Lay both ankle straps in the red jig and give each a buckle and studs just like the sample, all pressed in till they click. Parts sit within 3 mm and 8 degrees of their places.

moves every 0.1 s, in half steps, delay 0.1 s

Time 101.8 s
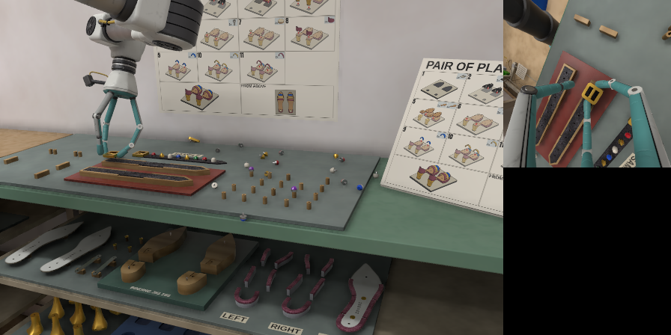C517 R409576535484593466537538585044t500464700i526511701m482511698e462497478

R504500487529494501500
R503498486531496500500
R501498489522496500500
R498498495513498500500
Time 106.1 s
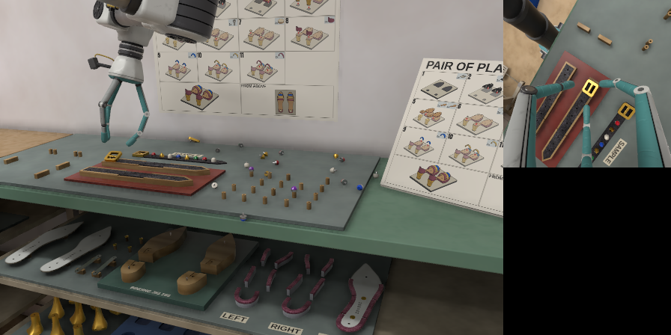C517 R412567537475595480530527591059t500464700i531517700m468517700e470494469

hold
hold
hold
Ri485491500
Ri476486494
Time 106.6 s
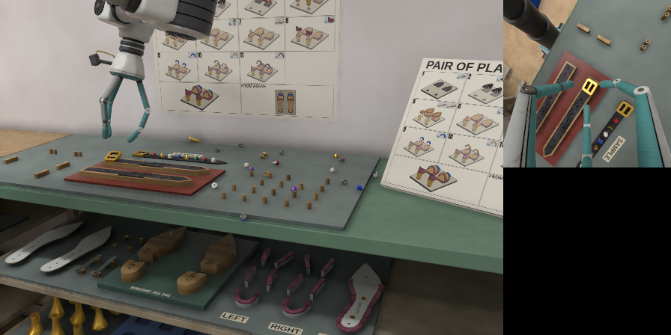C517 R412566537476595479531528591059t500464700i531518700m469518700e470493470

Ri476486493
Ri477486491
Ri478487489
Ri478488487
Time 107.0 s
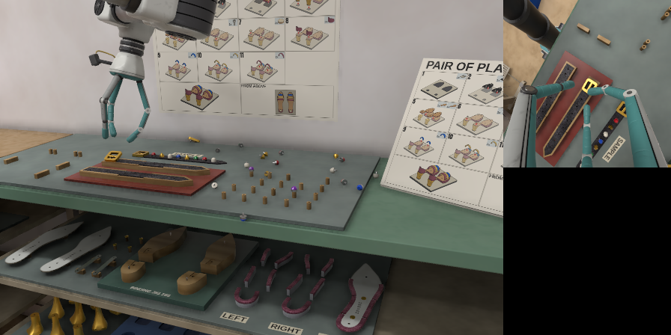C517 R412566537476595479531528591038t500464700i503502693m469518700e470493470

Ri479488486
Ri481489484
Ri483490484
Ri489494487
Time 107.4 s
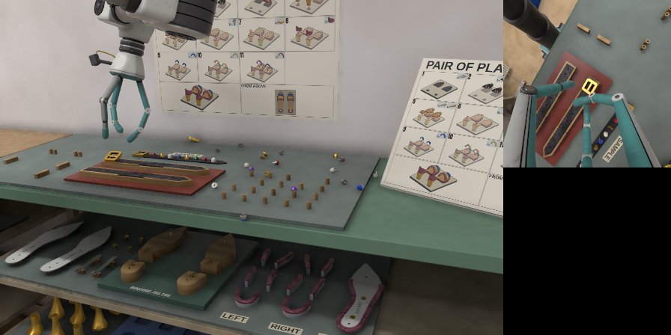C517 R412566537476595479531528591054t500464700i476486676m469518700e470493470

Ri494496489
Ri497498491
Ri498498491
Ri498499491
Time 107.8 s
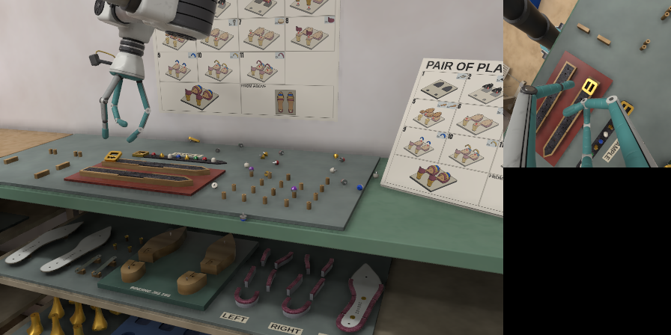C517 R412566537476595479531528591062t500464700i464479659m469518700e470493470

R501494503504492500500i498499491
R506490510512478503500i498499491
R519488525522456504500i499499491
R533488543532432507500i499500491
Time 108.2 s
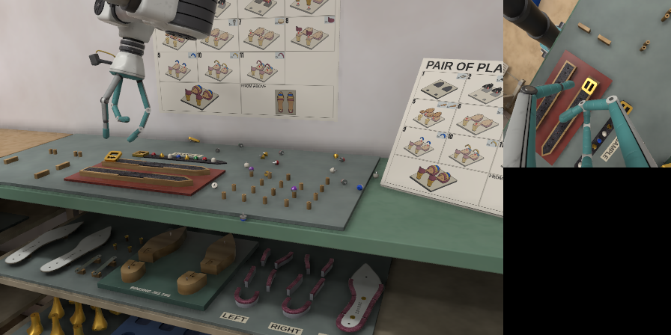C517 R412565538476595480527526593064t500464700i462478648m469518700e470492470

R545492558542412505500i500500491
R555494569545400504500i500500491
R561498576547394500500i500500491
R564500580546392496500i501500491e501488507
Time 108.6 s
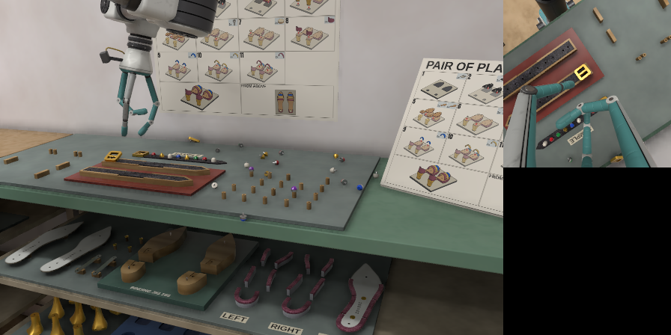C517 R419564547479597490485507599065t500464700i461477635m469518700e471492469

R564504582546392493500i501501491
R564506582544392488500i501501493
R564506582543392485500
R565508581543392481500
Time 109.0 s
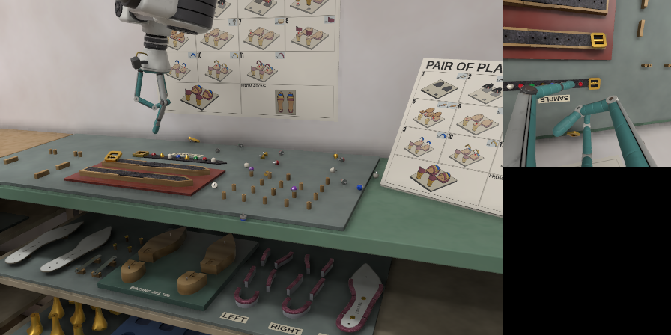C517 R430565561482598503432486572064t500464700i462478624m469518700e470490471

R565510581540394477500
R564510580539394474500e491496514
R561512576536398471500e490494515
R555512569535404470500
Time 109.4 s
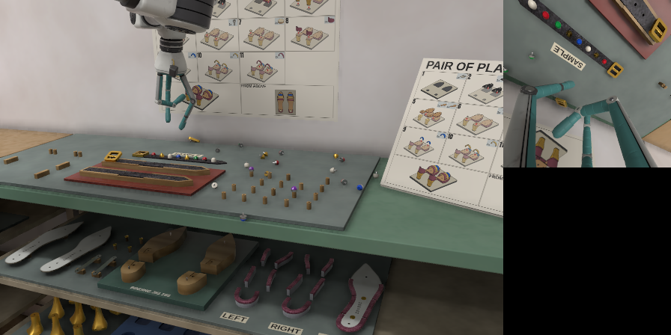C517 R441567575487598516403484519064t500464700i462478623m469518700e469490473

R546512556529418472500
R533512543522438477500
R520510527514460485500
hold
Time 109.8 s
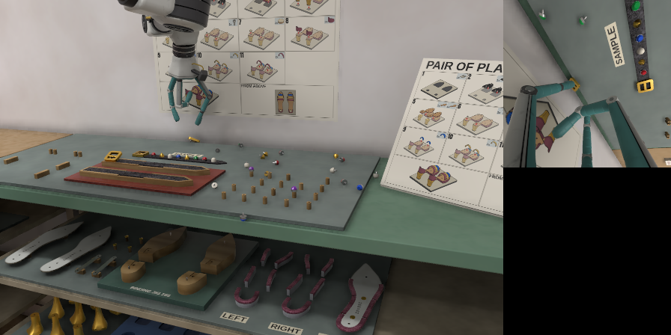C517 R449569586491596527405499470064t500464700i462478623m469518700e467489475

hold
hold
R498496499501498498500
hold
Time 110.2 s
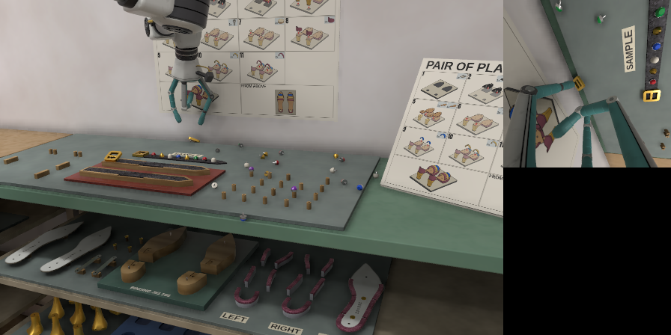C517 R451570588491595529408503462064t500464700i462478623m469518700e467490476

hold
hold
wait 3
R502510501510500507500
R505526504520500514500
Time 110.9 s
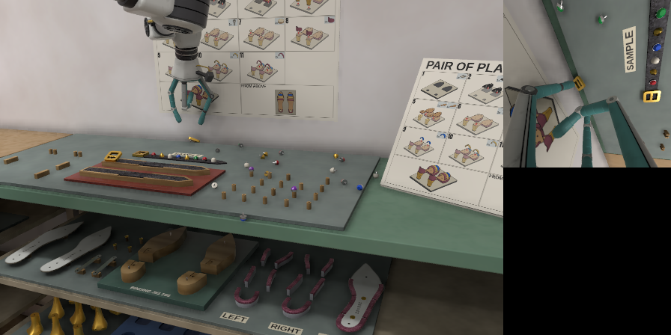C517 R451570588492595529408504461064t500464700i462478623m469518700e467490476

R513546506532498525500
R515558510541498531500
R517556511540498528500
R514544509533498523500
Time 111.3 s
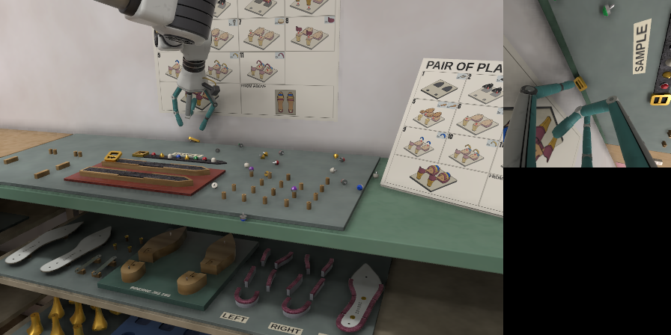C517 R451576591481589542408499460064t500464700i462478623m469518700e469496469

R506526505522500515500
R502510501512500508500
R498502499
hold
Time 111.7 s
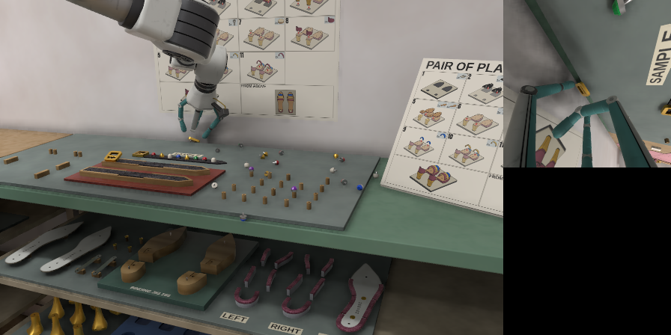C517 R453581593472579554409495459064t500464700i462478623m469518700e470502464

hold
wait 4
R496504498497502501500
R494510499
R495518502497502501500
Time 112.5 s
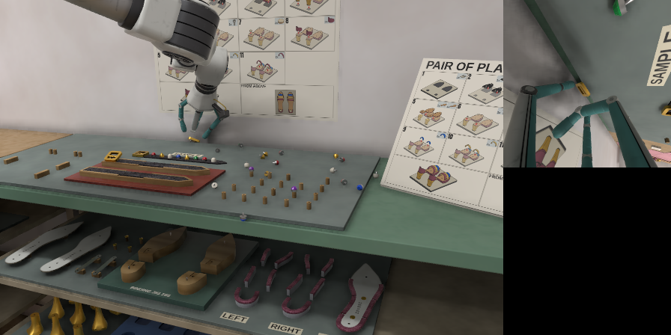C517 R453581593471579554409495459064t500464700i462478623m469518700e470502463

R495520502
R496516503
R496510503
R497504501
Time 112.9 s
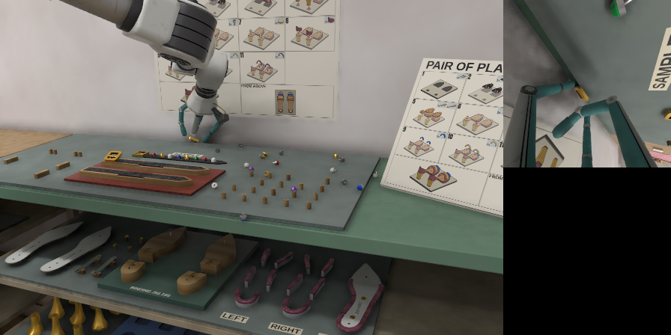C517 R452585593471579553408494460064t500464700i462478623m469518700e468503465

hold
hold
Rt500498500m510495500
Rt500512500
hold
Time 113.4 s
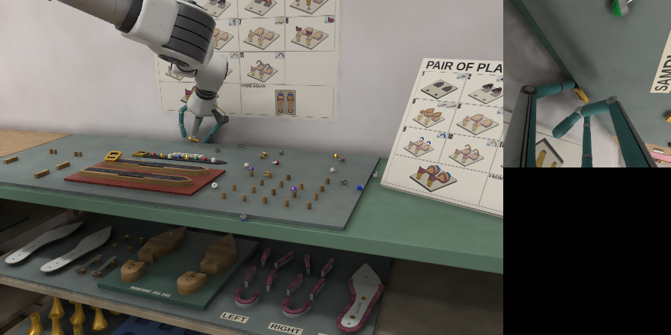C517 R452586593471579554408494460063t500464700i462478623m471517700e468504465

Rt500510500
Rm503498499
R496498498m504495498
Rm506494497
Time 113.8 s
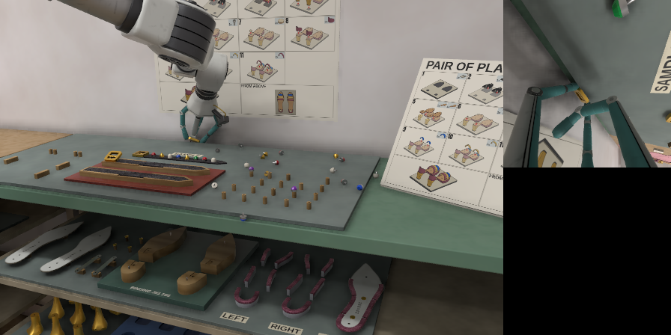C517 R453586593471579554408494460052t500474700i462478623m477514700e468504465

Rm506492497
Rm506491497
Rm506491498
hold
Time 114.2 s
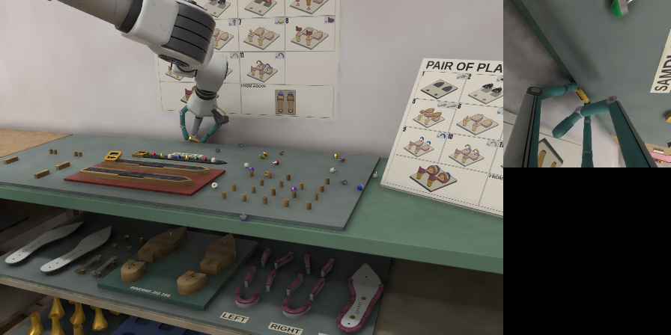C517 R452586593471579554408494460051t500473700i462478623m479513699e468504465

hold
R498492499
R499486497
R497478496
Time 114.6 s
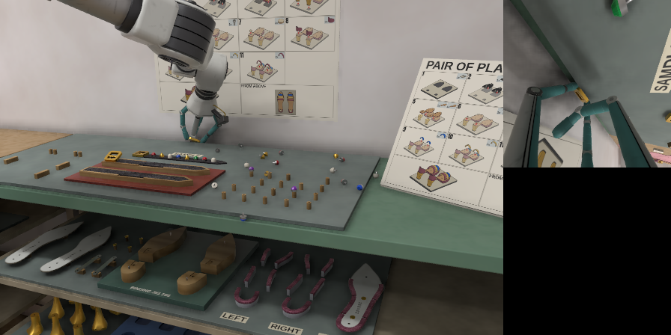C517 R452586593471579554408494460051t500472700i462478623m479512699e468504465

R495470496
R490462488500502500500e517480488
R480456477499502497500
R460452445500510491500
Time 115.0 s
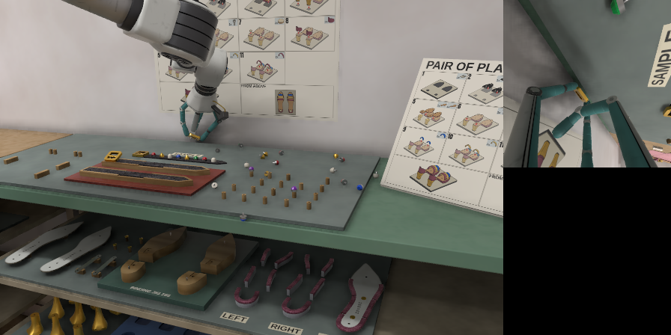C517 R452582593471579554408494461051t500471701i462478623m480512699e469502464

R435450410502518483500
R410458379504524478500
R396466365508526475500
R390476360510528474500
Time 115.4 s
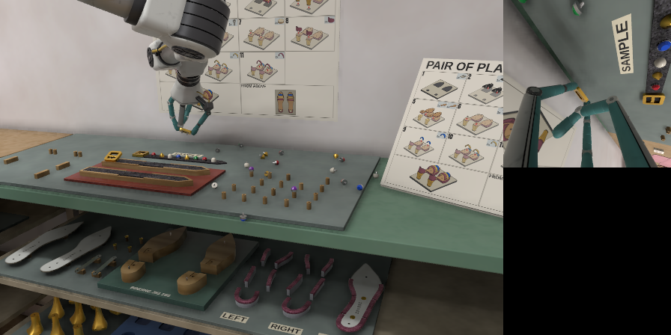C517 R446575581482581555405501468051t500471701i462478623m480512699e476500452

R389482362512528475500
R389488362514530476500
R392492361514528476500
R394498362517528475500
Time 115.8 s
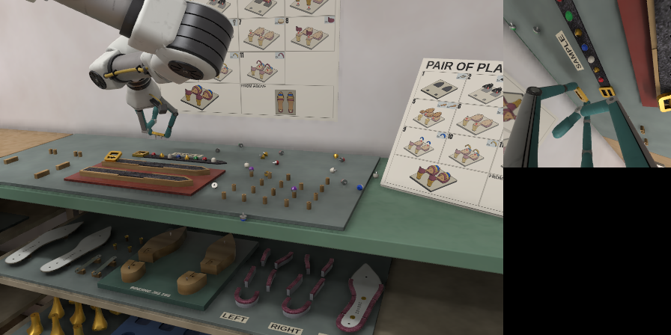C517 R430573559503579561403516483051t500471701i462478623m480512699e476507439

R395502360517528475500
R394506362518528476500
R396512363518526477500
R404520373517524479500
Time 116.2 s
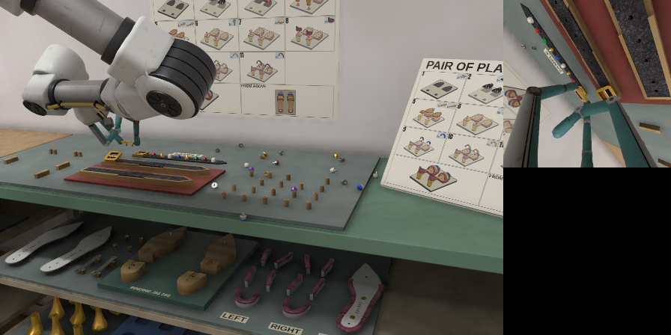C517 R415573537523572565405530500051t500471701i462478623m480512699e468522433

R416526388513518482500e421582475
R440530418509512486500e443556479
R461528448e468530482
R480522473e486512487
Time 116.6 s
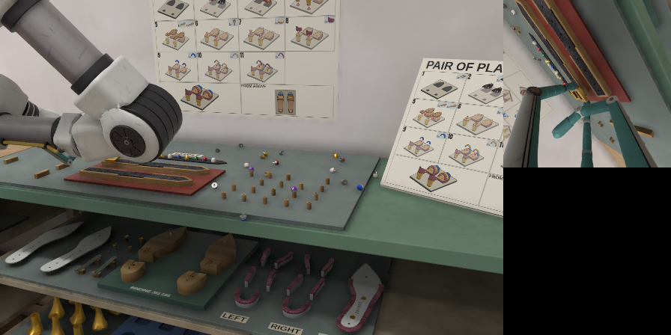C517 R402577518537564567409539513051t500471701i462478623m480512699e455537429

Re497502492
hold
hold
hold
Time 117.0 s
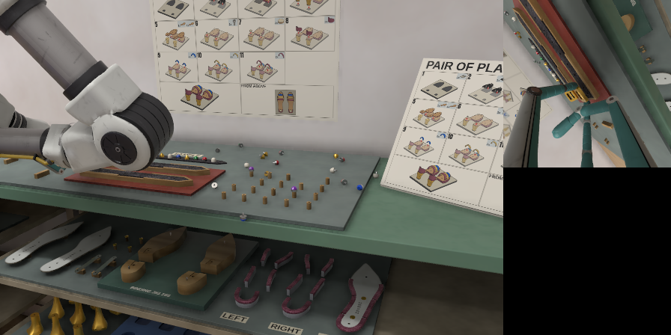C517 R400580514539563568410540514051t500471701i462478623m480512699e453538428

hold
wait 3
R495504497511506496500
R493508497520508492500
R491508496520508492500
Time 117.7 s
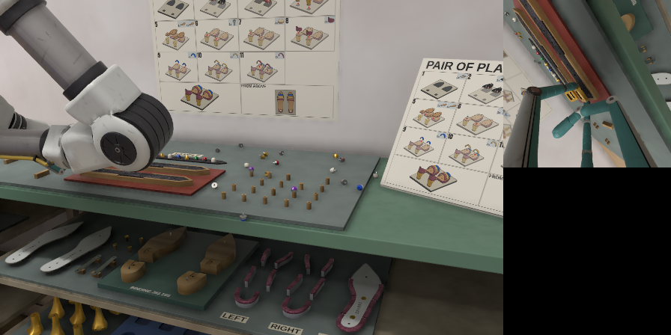C517 R400580515540561568410541516051t500471701i462478623m480512699e453539428

hold
hold
hold
hold
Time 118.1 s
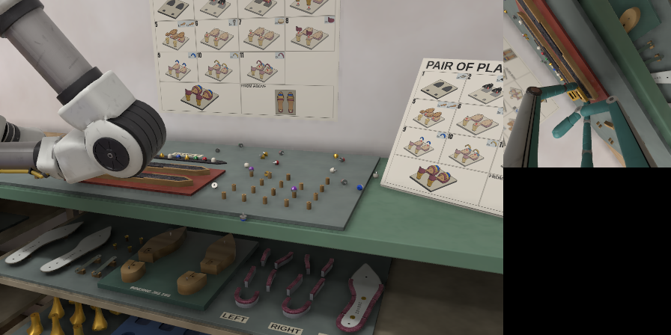C517 R400581514544555571412542522051t500471701i462478623m480512699e450541427

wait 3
R498500499
hold
R498504499
R498506499
hold
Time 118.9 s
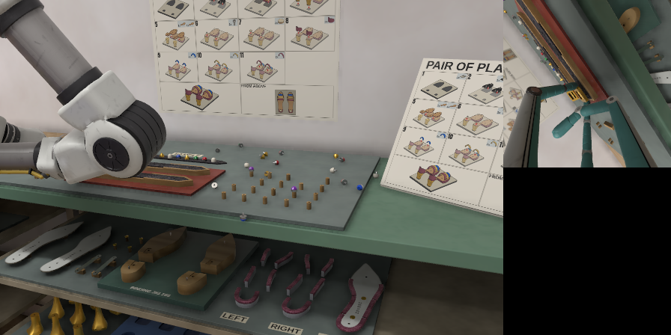C517 R400581514543555571412542522051t500471701i462478623m480512699e450541427

hold
hold
hold
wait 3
Rt500489500m490506500
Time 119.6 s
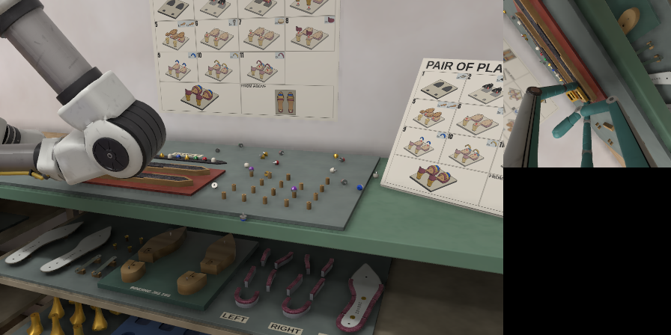C517 R400582514543555571412542522051t500471701i462478623m480512699e450541427

hold
Rt500489500m490506500
Rt500497499m493504500
Rt500502499m498501500
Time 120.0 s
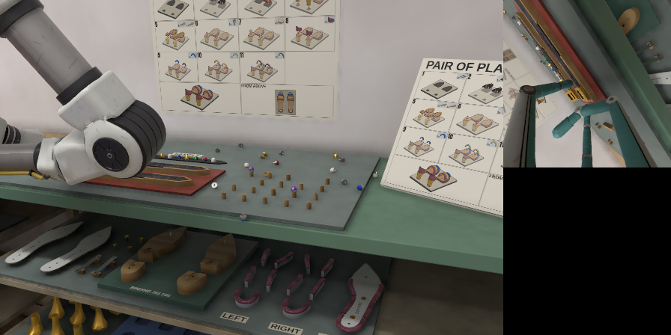C517 R400582514543555571412542522066t500460701i462478623m470517699e450541427

Rt500504499
Rt500504500
Rm501500501
hold
hold
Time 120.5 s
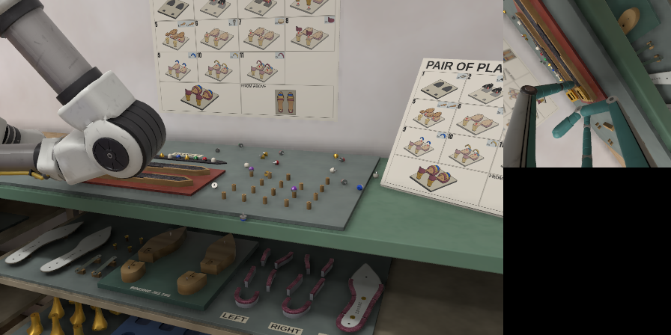C517 R400582514543555571412542522064t500464700i462478623m469518700e450541427

hold
R496488498
R498476499
R503466508491498505500
R511462523480494510500
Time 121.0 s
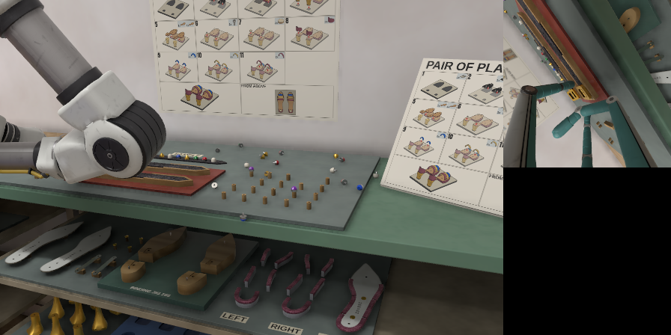C517 R400580514543555571412542521064t500464700i462478623m469518700e450541427

R524462547460488518500
R535460570448480526500
R541464584439476530500
R541468589437472534500
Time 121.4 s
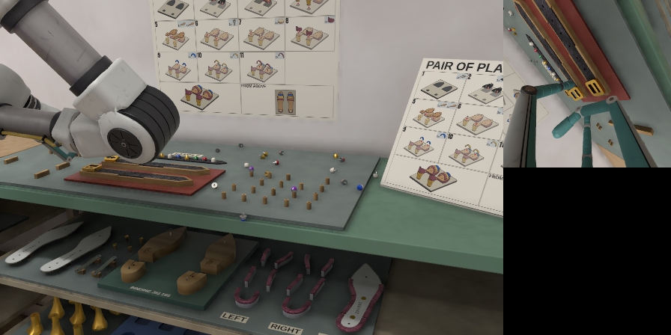C517 R404576522533573560407536507064t500464700i462478623m469518700e455537431

R532478576446474534500
R522490555457480528500
R512496530473488518500
R503498512486494511500
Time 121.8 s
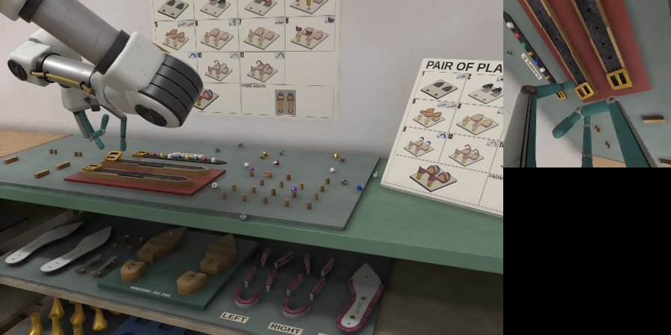C517 R408574532513591539403520486064t500464700i462478623m469518700e463525442

hold
hold
hold
hold
hold
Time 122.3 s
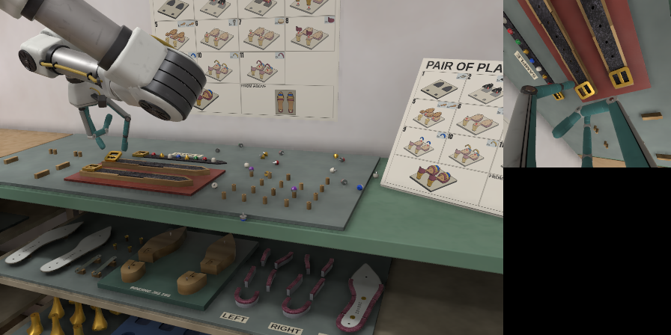C517 R408574533509593535403516484064t500464700i462478623m469518700e464523444

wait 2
R498506499502500496500
R497512496
R497518496502500496500
R497520496
R498518499
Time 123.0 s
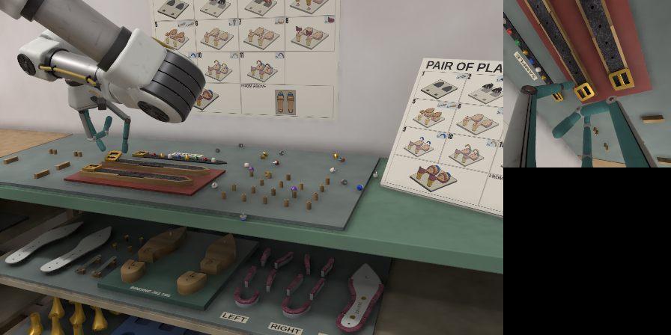C517 R408576533511593536403517484064t500464700i462478623m469518700e464524444

R498512499
R498506499
hold
hold
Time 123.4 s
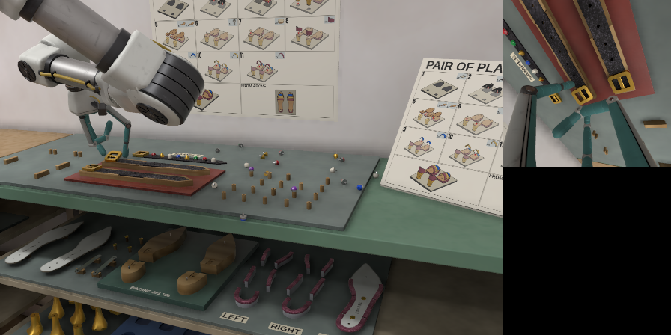C517 R409579533511593536403518484064t500464700i462478623m469518700e463525443

hold
Rt500511500m510494500
hold
hold
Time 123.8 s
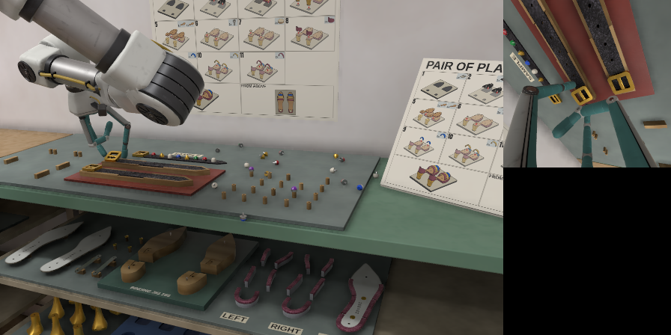C517 R409579533511593536403518484056t500471700i462478623m474515700e463525443

Rt500503500
Rt500504499m504497499
Rt500506499m506495498
Rt500507498m508493497
Rt500507498m509492497
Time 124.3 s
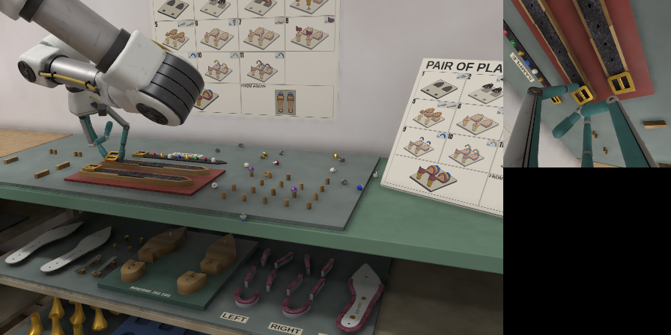C517 R409579533511593536403518484051t500475700i462478623m477514700e463525443

Rt500507498m509490497
Rt500507498m509488497
hold
hold
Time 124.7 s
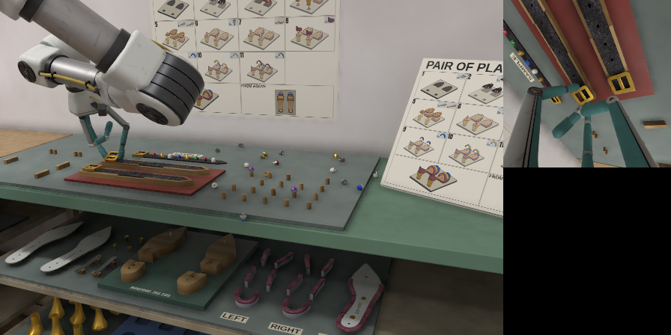C517 R409579533511593536403518484050t500475699i462478623m479514700e463525443

R498494499
R497490501498500499500
R500488504484504506500
R502490510466506510500
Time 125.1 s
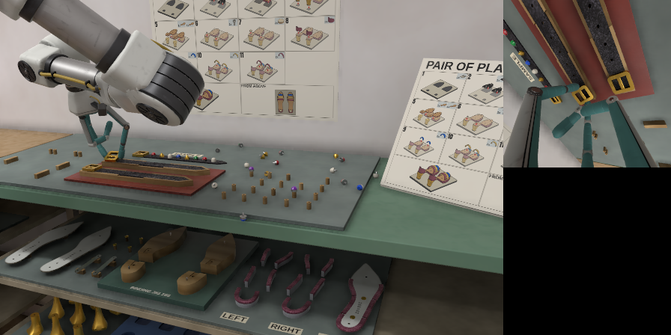C517 R409579533511593536403518484050t500475699i462478623m479514700e464525443

R504490515453510515500
R501490516447510517500
R500488513453510515500e487474574
R498488508463508513500e497466561
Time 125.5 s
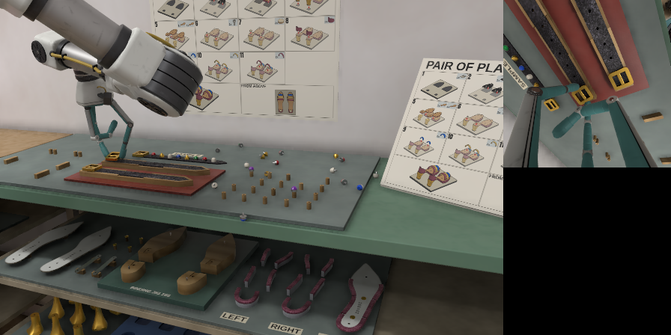C517 R409578534506599515401508486050t500475699i462478623m479514700e462522453

R500492504476506508500e504470538
R499494502
hold
hold
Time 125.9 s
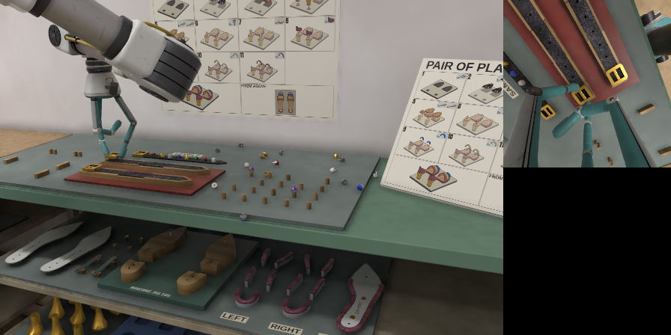C517 R409577534501600498401501489050t500475699i462478623m479514700e461518461

hold
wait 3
R497500501
R496502500501500498500
R496504500
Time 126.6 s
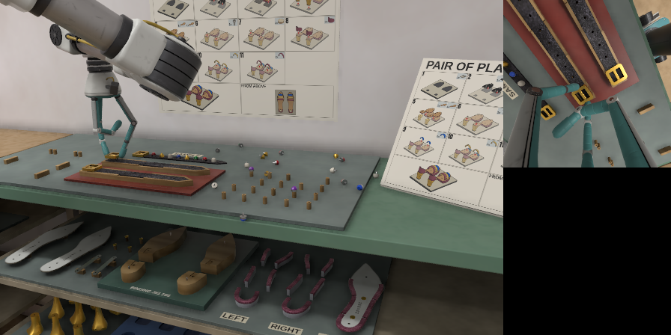C517 R409577534501600498401500489050t500475699i462478623m479514700e461518461

R496504500500500496500
R496504498
R498506499
hold
